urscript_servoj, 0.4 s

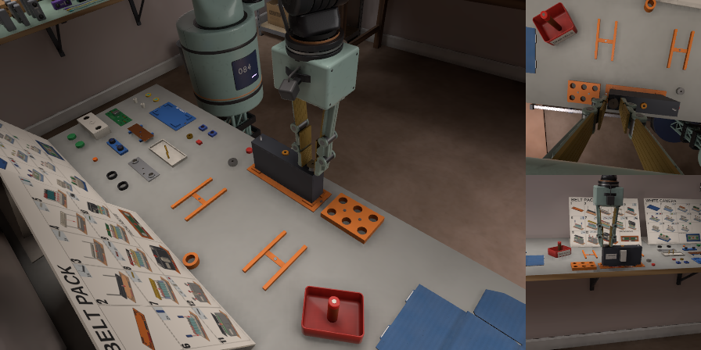R joints 27 40 101 0 38 64, 729 -348 123, 0 0 -100, -100 2 0, 31. Torso joints 144. Base. Camera 1051 -761 606, -54 46 -71, 71 70 -9
servoj([0.4636, 0.6981, 1.7705, 0.0041, 0.6719, 1.1228])
rq_move(210)
set_torso([0.144])
set_base([0.000, 0.000, 0.0000])

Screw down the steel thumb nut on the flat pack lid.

servoj([0.4637, 0.6989, 1.7690, 0.0047, 0.6743, 0.4696])
set_base([0.000, 0.000, -0.0001])
